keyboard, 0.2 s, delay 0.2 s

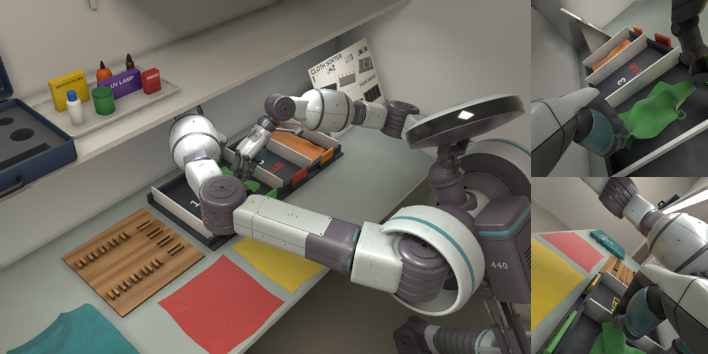R -46 1010 1248, -23 97 -9, -66 -22 -72, 0, tips 20 45 152, 26 58 153, 7 59 154. L -169 1063 1376, -16 98 -11, -66 -19 -73, 0, tips 22 -51 153, 31 -67 155, 6 -62 153. Base. Camera 1131, 1 63 78, 100 -2 0

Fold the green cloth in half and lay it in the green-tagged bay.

R> d4 r24 w7 e1 j5 L> d3 r22 w3 i4 l4
